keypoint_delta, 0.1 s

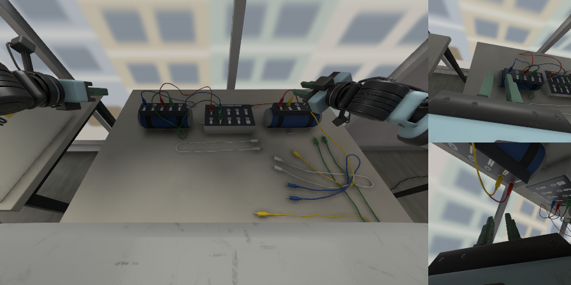R 295 286 433, -24 43 87, -72 52 -46, 25. L -350 258 377, 8 58 81, 100 0 -9, 25. Base. Head 0 54. Camera 1303, 0 81 59, 100 0 0

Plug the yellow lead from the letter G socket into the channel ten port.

R515519491523543482519535480 L500500500
